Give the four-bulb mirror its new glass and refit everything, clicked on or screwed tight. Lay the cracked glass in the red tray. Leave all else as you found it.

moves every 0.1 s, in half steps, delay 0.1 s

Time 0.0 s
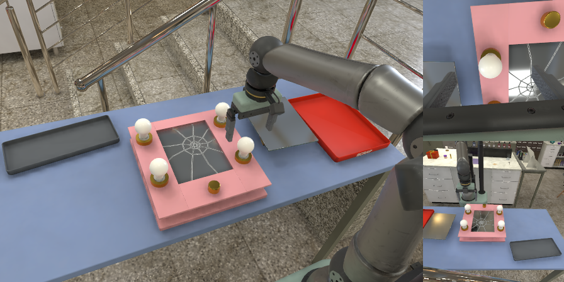C545 R534646405500600500408500460110e585573331

hold
B500505500
B500517500
B501528500
B501530500
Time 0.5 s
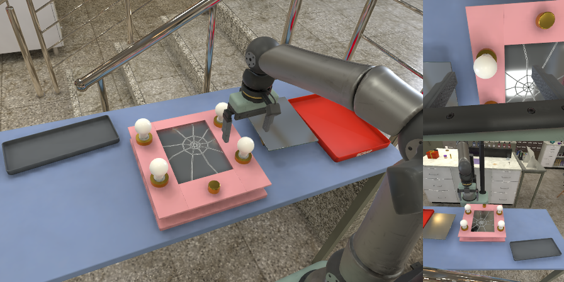C545 R528646403500600500408500460110e579573329

B500519500
hold
hold
hold
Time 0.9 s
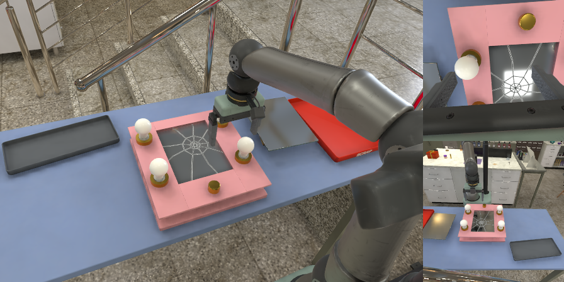C545 R524646401500600500408500460110e574573327

hold
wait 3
E503499
E508498
E510497
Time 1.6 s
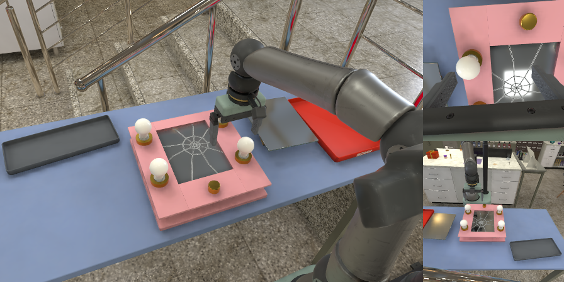C545 R524646401500600500408500460110e574573327

hold
hold
hold
hold
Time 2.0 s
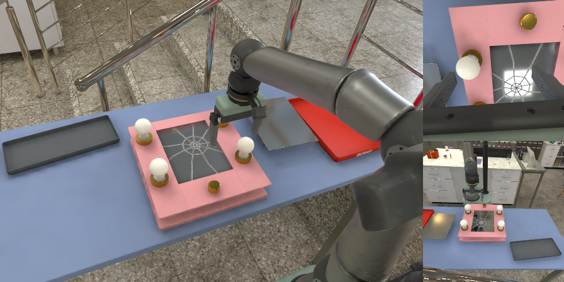C545 R524646401500600500408500460110e574573327

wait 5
R500502500e499492502
Re498484504
Re498478504
Re498476506
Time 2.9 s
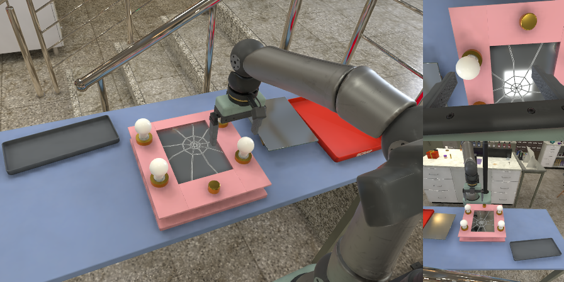C545 R524646401500600500408500460110e574570327

Re498472506
Re497470507
Re496466509
Re496464509
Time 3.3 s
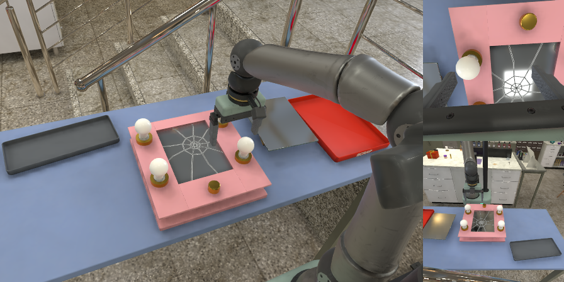C545 R524646401500600500408500460110e573563329

Re495462511
Re495462513
Re495462513
Re494462515
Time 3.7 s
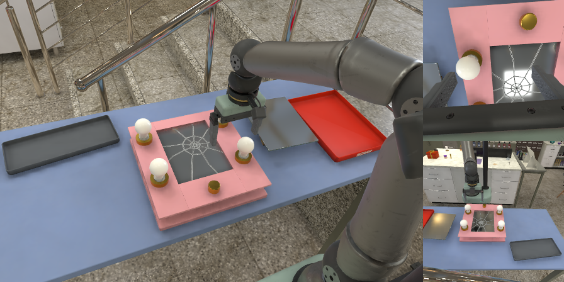C545 R524646401500600500408500460110e572555332

Re494462515
Re494462515
Re493462517
Re492462518
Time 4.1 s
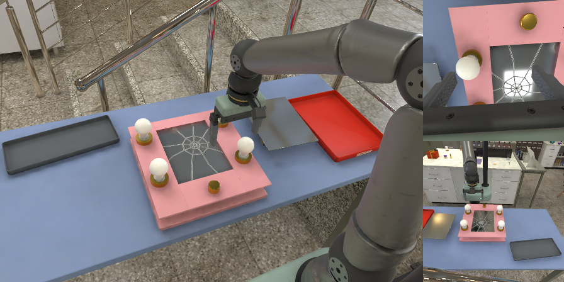C545 R524646401500600500408500460110e571549334

Re492462518
Re492466518
Re494472515
R500498500e495478513
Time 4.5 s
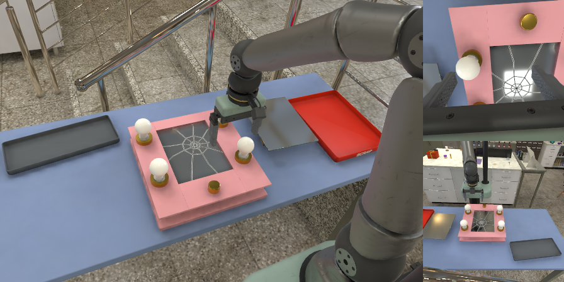C545 R524646401500600500408500460110e569539339

Re496482509
Re497486507
hold
hold
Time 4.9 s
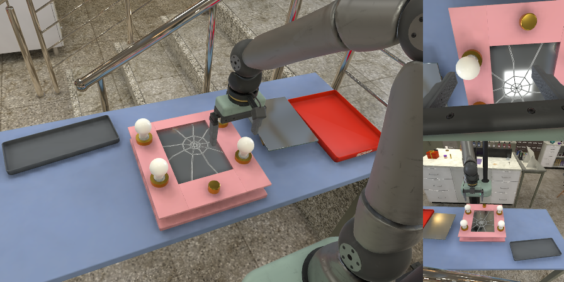C545 R524646401500600500408500460110e568536341

hold
hold
R474500511500522500494
R444502520500546500483
R422506525500572500500
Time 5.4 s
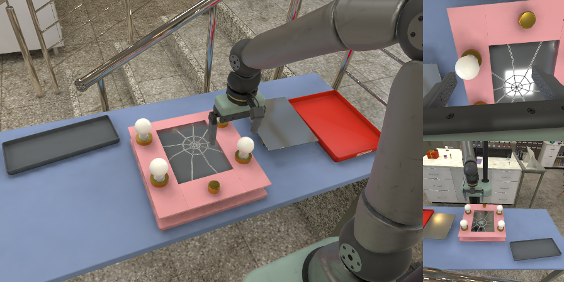C545 R520646402500600500404500471096e565537344

R413506530500594500488
R408506532500604500500
R406506532500604500488
R406506532502604501500
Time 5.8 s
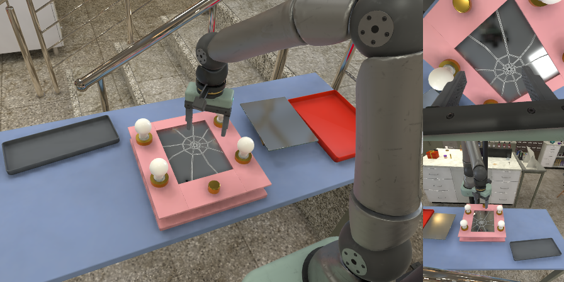C545 R501648409501600500408501539070e552544353

R406506532502606501495
R408506532502606501500
R408506532502606501500
R408508532501606503500
